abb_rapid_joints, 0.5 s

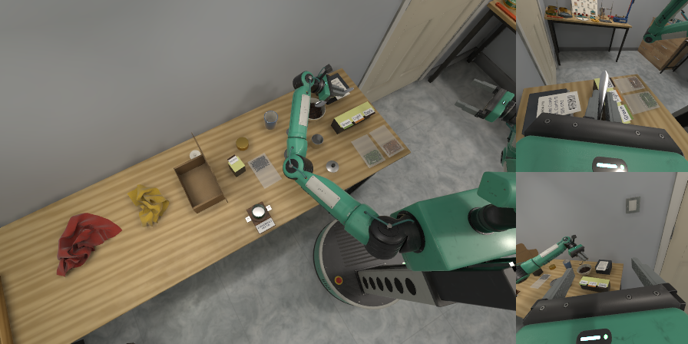R joints 41 46 -2 144 -118 74 26, 488 -208 407, 81 56 -17, 57 -82 3, 110. L joints 67 27 -47 60 -62 86 -71, 729 127 198, -13 -89 -43, -99 14 1, 13. Torso joints 559. Base. Camera 59 663 1221, 34 -7 -94, -22 -98 0
T_ROB_R: MoveAbsJ [41.2,46.1,-1.7,144.2,-118.4,74.4,25.6], vmax, fine, tool0;
T_ROB_R: g_MoveTo 110.0;
T_ROB_L: MoveAbsJ [66.6,27.5,-46.9,60.3,-62.5,85.7,-71.2], vmax, fine, tool0;
T_ROB_L: g_MoveTo 12.9;
Set_torso [558.9];
Set_base [0.0,0.0,0.0];

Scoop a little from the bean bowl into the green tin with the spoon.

T_ROB_R: MoveAbsJ [41.0,46.2,-1.6,144.3,-118.3,74.3,25.5], vmax, fine, tool0;
T_ROB_L: MoveAbsJ [62.0,21.2,-42.1,46.8,-55.5,88.2,-84.3], vmax, fine, tool0;
T_ROB_L: g_MoveTo 0.0;
Set_base [0.0,0.1,0.0];
